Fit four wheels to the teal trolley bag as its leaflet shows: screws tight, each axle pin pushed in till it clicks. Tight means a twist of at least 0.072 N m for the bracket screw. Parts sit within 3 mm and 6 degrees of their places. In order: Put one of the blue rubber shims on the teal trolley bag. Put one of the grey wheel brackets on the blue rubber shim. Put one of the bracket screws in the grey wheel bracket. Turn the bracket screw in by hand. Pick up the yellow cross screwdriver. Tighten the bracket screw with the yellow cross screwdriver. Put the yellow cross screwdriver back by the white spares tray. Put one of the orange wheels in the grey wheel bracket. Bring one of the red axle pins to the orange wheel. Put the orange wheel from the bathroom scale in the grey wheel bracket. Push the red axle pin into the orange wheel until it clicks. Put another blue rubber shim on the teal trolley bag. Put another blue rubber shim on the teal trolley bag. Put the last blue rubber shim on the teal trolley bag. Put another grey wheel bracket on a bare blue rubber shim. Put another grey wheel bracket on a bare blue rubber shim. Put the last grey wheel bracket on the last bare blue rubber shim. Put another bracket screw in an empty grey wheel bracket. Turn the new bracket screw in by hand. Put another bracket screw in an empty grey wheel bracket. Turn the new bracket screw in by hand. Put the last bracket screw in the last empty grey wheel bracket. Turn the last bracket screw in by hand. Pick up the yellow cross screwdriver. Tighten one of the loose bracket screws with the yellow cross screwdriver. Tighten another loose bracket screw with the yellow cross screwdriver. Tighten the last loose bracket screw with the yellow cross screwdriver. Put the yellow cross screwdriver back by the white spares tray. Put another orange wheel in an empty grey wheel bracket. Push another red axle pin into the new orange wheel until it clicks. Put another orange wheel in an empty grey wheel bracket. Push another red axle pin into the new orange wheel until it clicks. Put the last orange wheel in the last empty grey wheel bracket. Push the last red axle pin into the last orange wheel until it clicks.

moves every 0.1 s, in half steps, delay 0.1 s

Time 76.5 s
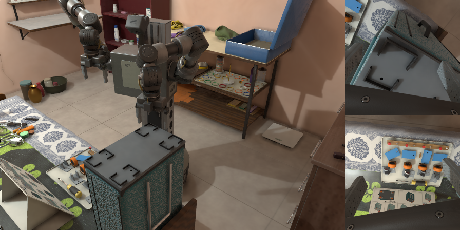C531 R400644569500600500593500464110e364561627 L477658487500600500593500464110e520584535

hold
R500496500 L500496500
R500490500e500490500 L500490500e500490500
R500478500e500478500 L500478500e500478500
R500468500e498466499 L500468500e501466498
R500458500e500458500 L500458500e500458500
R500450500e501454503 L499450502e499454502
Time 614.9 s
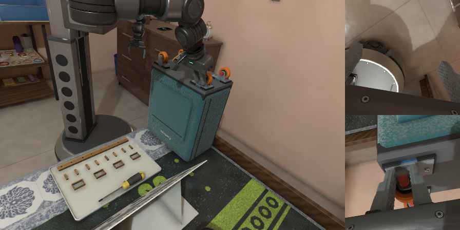C534 R538574427538585536430501571022e459511372 L447636652500600499600500497110e429513682

R490498492
hold
L500500500
hold
R500500500500500500488
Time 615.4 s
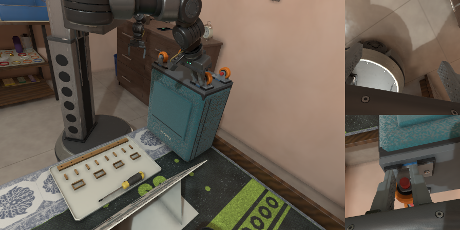C534 R538574427538585536430501571022e458511371 L447636652500600499600500497110e429513682

hold
hold
hold
hold
R501500503
R505500504
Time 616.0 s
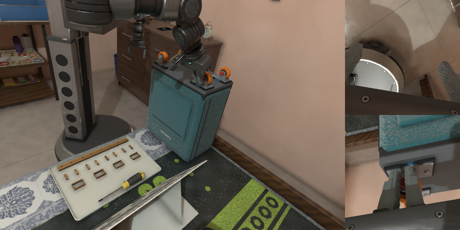C534 R538574427538585536430501571009e458511371 L447636652500600499600500497110e429513682

R510498508
R514498514
R512496513
hold
R503498503
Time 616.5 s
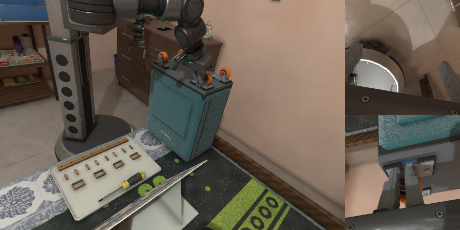C534 R539574427537586535430501571009e460511372 L447636652500600500600500497110e429513682

R498500499 L499502502
R496500499
hold
R498500499 L503498499
hold
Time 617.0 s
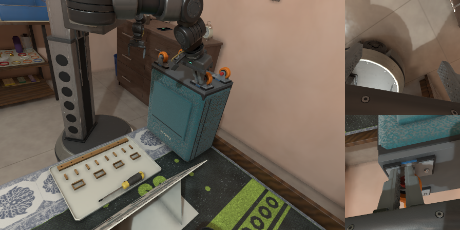C534 R539574428538585536430501571009e459511372 L447636652500600499600500497110e429513682

hold
hold
hold
R498500499
hold
R498500499
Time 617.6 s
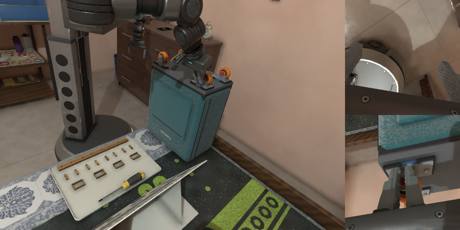C534 R538574427538585536430501571009e459511372 L447636652500600499600500497110e429513682

hold
hold
hold
R500500500500500500535
hold
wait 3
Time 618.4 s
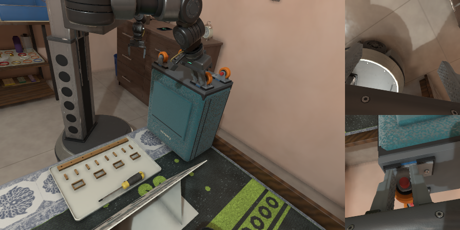C534 R538574427538585536430501571036e459511372 L447636652500600499600500497110e429513682

hold
R497488497
R491470490
R481452482
R473442475503500499500
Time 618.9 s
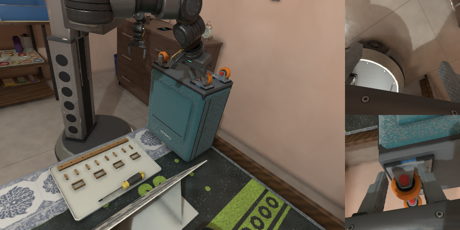C534 R537569425538585536430501571044e456510371 L447636652500600499600500497110e429513682

R466436472
R463432468501500498500 L498500499
R465436469
R471448476499500502500
R481466484499500504500
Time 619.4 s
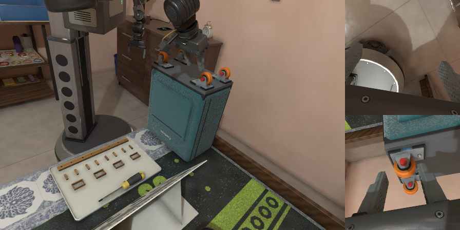C534 R528553418539584537430501571044e447505367 L447636652500600499600500497110e429513682

R491484495
hold
hold
hold
hold
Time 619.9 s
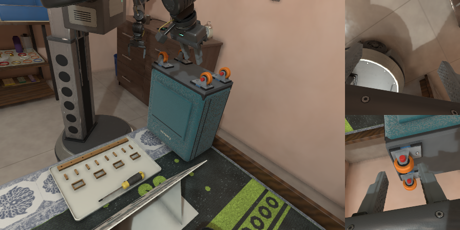C534 R527551418538585536430501571044e446504367 L447636652500600499600500497110e429513682

hold
hold
hold
hold
hold
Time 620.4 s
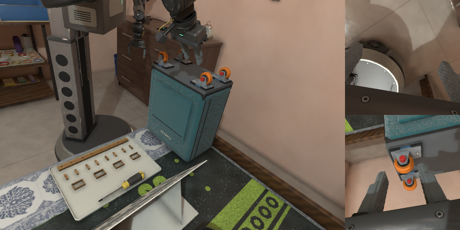C534 R527551418538585536430501571044e446504367 L447636652500600499600500497110e429513682

hold
hold
hold
hold
hold
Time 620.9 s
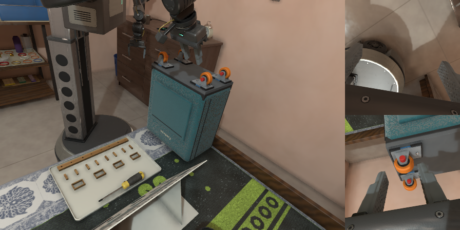C534 R527551418538585536430501571044e446504367 L447636652500600499600500497110e429513682

done
